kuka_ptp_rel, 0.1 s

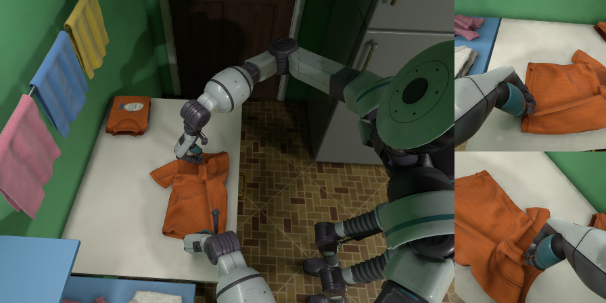R joints 97 54 -78 103 -110 77 -145, 694 -254 829, -41 -10 -91, 88 22 -42, 0, tips 19 48 153, 27 61 154, 6 61 155. L joints 86 51 -75 119 53 -61 94, 639 58 815, -21 -55 -81, -92 -17 36, 0, tips 19 -49 154, 30 -60 154, 6 -63 156. Torso joints 416. Base. Camera 559 520 1963, 1 -59 -81, -100 -4 1

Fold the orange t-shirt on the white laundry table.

R: SET_thumb({thumb_x -0.8, thumb_y -7.4, thumb_z 3.2})
R: SET_index({index_x -0.2, index_y 5.4, index_z 2.1})
R: SET_middle({middle_x -0.3, middle_y 4.3, middle_z 1.1})
L: SET_thumb({thumb_x -0.2, thumb_y 4.5, thumb_z 1.0})
L: SET_index({index_x 0.3, index_y -6.3, index_z 1.6})
L: SET_middle({middle_x -0.6, middle_y -4.7, middle_z 0.0})
